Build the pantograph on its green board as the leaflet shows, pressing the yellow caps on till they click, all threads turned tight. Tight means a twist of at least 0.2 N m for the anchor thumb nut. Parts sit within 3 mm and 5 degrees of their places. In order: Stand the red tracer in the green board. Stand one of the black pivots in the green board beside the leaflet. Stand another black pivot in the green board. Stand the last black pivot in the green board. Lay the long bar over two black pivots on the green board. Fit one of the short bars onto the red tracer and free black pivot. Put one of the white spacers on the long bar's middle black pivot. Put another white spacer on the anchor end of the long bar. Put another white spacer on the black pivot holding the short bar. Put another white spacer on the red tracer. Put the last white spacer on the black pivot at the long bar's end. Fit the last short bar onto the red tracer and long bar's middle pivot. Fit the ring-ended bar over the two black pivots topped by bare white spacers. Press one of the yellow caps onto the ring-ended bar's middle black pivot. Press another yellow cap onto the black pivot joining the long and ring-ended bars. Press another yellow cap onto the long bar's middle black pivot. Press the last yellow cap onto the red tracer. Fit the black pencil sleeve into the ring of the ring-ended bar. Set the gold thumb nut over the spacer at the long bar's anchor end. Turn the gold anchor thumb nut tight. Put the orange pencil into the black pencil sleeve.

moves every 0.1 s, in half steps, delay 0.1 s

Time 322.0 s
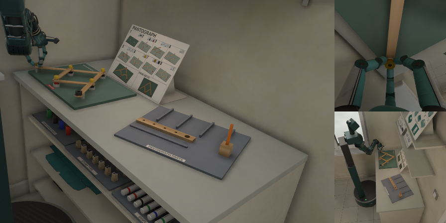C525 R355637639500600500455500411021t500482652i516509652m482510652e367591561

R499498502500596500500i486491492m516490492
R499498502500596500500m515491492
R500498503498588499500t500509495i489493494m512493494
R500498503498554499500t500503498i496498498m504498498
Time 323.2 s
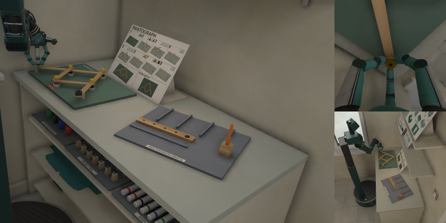C525 R354637639500600500446500416027t500479652i519511651m480512652e366590562

R502500501500412500500t500502500i500500501m502499500
R502500501500446500500t500504500i498499501m504498500
hold
R501502498500502500500t500504500i496498500m501500500
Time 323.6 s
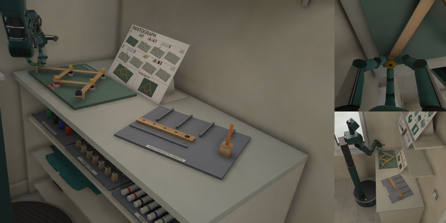C525 R354637639500600500503500400024t500481652i518510652m482511653e370593559

R501502498500512500500t500499500i496498500
R501502498500542500500t500501499i498499499m504498498
R501502498500576500500t500506497i493496496m510494495
R500500500500592500500t500511496i490494495m513492494
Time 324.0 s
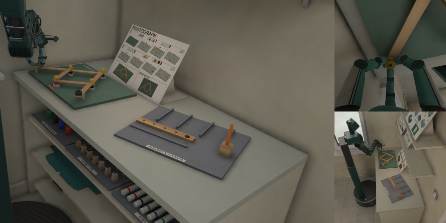C525 R355637639500600500481500402023t500481652i516509652m482511653e368592560

R499500502500596500500t500511496i490494495m513492494
R499500502500596500500t500511495i489493494m515491493
R499498502500596500500t500512495i487492493m516490492
R499498502500596500500t500512494i486492492m517490491
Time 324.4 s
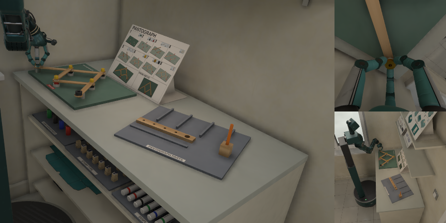C525 R355637639500600500427500432021t500482652i515509652m483510652e364587565

R500500503500588500500
R500498503498554499500m516490491
R500498503498520499500
hold
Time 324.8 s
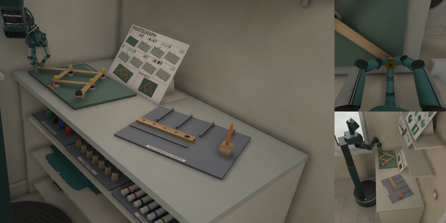C525 R355637639500600500401500484020t500483652i516509652m483510652e360578574

hold
hold
R500498503502496501500t500507497i492495496m509494496
R500498503502488501500t500501500i499499500m501499500
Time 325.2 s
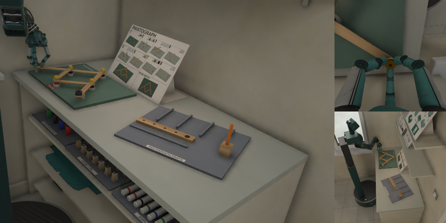C525 R355637639501600500401501486020t500483652i516509652m483510652e359577575

R500500503500456503500t500499500i501500500m499500500
R500500503499422502500t500498500i501501500m499501500
R500500500500406500500t500498499i501500499m498501499
R500500500500404500500t500497500i501501499m497501500
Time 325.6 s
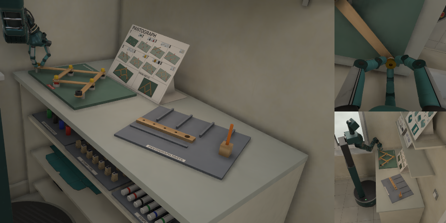C525 R355637639500600499414500448025t500481652i518511653m482511652e361583570

R500500500502404501500t500498500
R501500498502404501500m499500500
R501500498500404500500t500499500
R502500501500410500500t500502500i499499500m502499500
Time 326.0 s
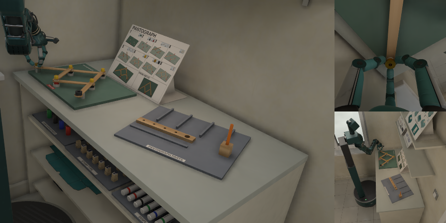C525 R354637639500600500470500405028t500478652i519511652m480512652e367591561

R502500501502446501500t500504500i497498500m504498500
hold
R501502498500502500500t500504500i497498500m499500500
R501502498500512500500t500501499i498499499m503498498
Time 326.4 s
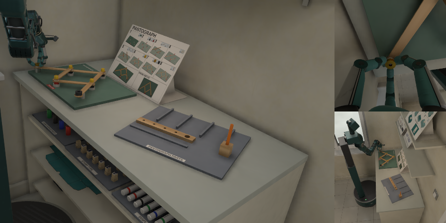C525 R355637639500600500502500400024t500481652i517510652m482511653e371593559

R501502498498542499500t500506497i492495496m510494495
R500500500498576499500t500508496i490494495m513492494
R500500500500592500500m512493495
R500498500500596500500t500509496
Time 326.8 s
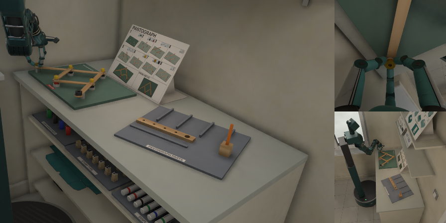C525 R355637639500600500464499407021t500482652i516509651m483510652e368592560

R499498502500596500500t500510496i489494494m513492494
R499500502501594498500t500511495i487493493m515491492
R499498502501594498500t500509496i489494494m513492494
R500498503500588500500t500507497i491495496m510494495
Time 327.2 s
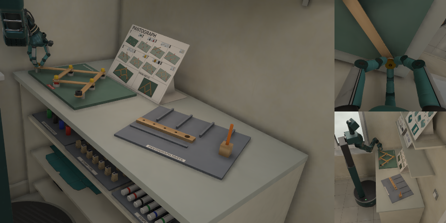C525 R355637639500600500412500453020t500483652i516509651m483510652e362585568

R500498503500554500500t500502499i497498499m504498499
R500500503500512500500t500499500i501500500m499500500
R499500502499462502500t500498500m499501500
R500500500499422502500t500498500i501500500m498501500
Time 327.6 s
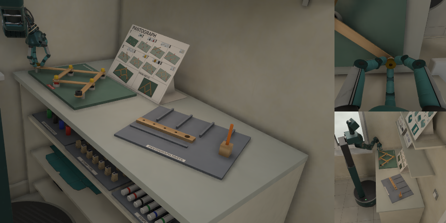C525 R355637639500600500402500479023t500481652i518510652m482510652e360578574

R500500500500404500500t500498500i501500499m498501500
R500500500500402500500
R500500500500404500500
R503500500502404501500
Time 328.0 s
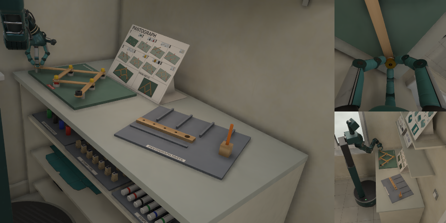C525 R354637639500600499446500416027t500479652i519511651m481511652e365589563

R501500498502404501500t500499500
R503500500500412500500t500498500i501501501
R502500501500444500500m499500500
hold
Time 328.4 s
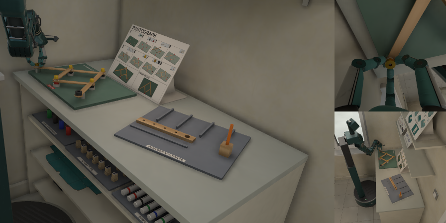C525 R355637639500600500500500400028t500478652i519511652m480511652e370593559

hold
Ri501500500
Rt500502500i498499500m502499500
R501500498500502500500t500504500i496498500m504498500
R500500500500504500500
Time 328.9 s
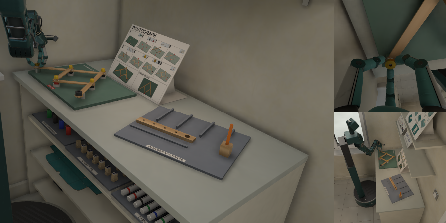C525 R355637639500600500504500400029t500477652i520511652m480511652e371593559

R500500500500504500500t500504500i496498500m499500500
R500500500500508500500t500499500i496498500
R500500500500522500500t500505498i492495496m510494496
R500500500500536500500t500516492i480489487m523487487
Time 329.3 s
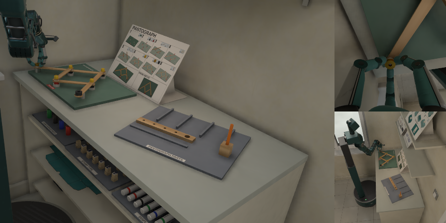C525 R355637639500600500500500400024t500480652i516509653m481511653e370593559

R499502502500542500500t500520489i476486483m527485483
R499504502500540500500t500521488i474485481m529483480
R499502502500542500500t500523487i470483477m532481477
R499502502501544498500t500525485i467481473m535480473
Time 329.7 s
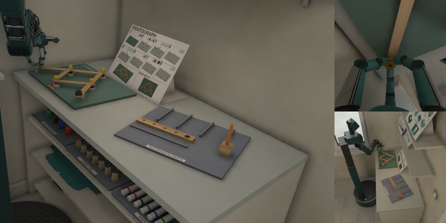C525 R355637639500600500472500404019t500483651i515508651m483510652e368592560

R499502502501536498500t500527482i464479469m538478468
R499502502500524500500
R499502502500518500500m538478469
R499502502500518500500
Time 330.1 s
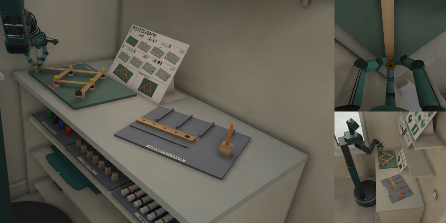C525 R355637639500600500448500414018t500484650i515508651m483510651e366590562

R499502502500518500500
R499502502500516500500
R499502502500516500500
R500500500500498500500
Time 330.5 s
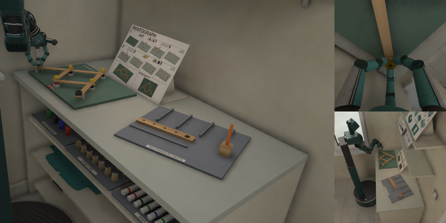C525 R355637639500600501438500421018t500484650i515508651m484510651e365589563

hold
hold
hold
hold
R499502502500514500500
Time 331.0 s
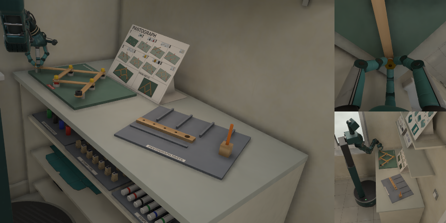C525 R355637639500600501439500421018t500484650i515508651m483510651e365589563

R498504503500528500500
R498504503500532500500
R499504502500530500500
R498504503500520500500
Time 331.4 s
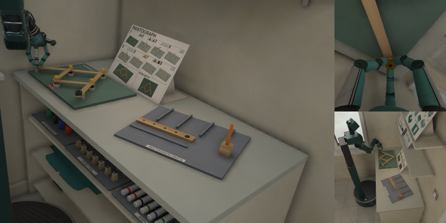C525 R355637639500600500426500433018t500484650i515508651m484509651e363587566

hold
hold
R499502502500516500500
R499504502500530500500
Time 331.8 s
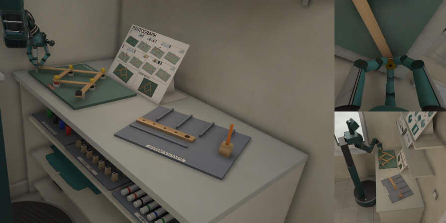C525 R355637639500600500422500437018t500484650i515509651m484509651e363586566

R499504502500534500500
R499502502500532500500
R499502502500520500500
hold
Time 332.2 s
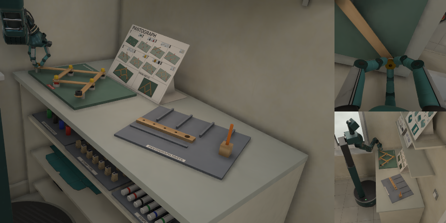C525 R355637639500600500411500455018t500484650i515508651m484509651e361583569

R499502502500504500500t500527483i464479468m537480470
hold
R500500500500500500500
hold
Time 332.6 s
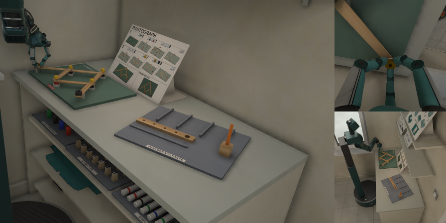C525 R355637639500600500410500457018t500484650i515509651m484509651e361583570

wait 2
Rt500523486i468481474m533482475
Rt500510495i485491491m515492492
Rt500499500i500500501m500500501
Rt500499500i501500500m499500500
Rt500499500i501501500m499501500
